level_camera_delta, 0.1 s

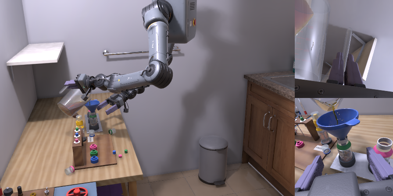R -279 610 1658, -73 31 -61, -64 0 77, 94. L -424 410 1505, -92 14 36, -29 -87 -41, 9. Base. Camera 717, -1 31 95, 100 3 0

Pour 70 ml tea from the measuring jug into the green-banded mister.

R500500500500500500501 L500499500500500500491 B500500500
